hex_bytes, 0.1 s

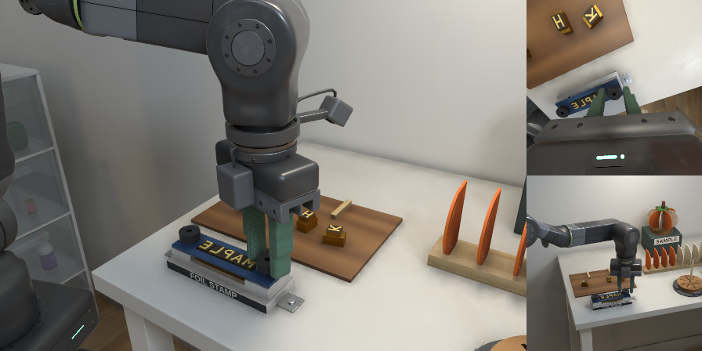R -7 292 412, 0 100 0, 59 0 -81, 32. Camera 1144, -2 43 90, 100 4 0

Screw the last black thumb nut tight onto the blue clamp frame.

8057FD7FE80C817537B5F
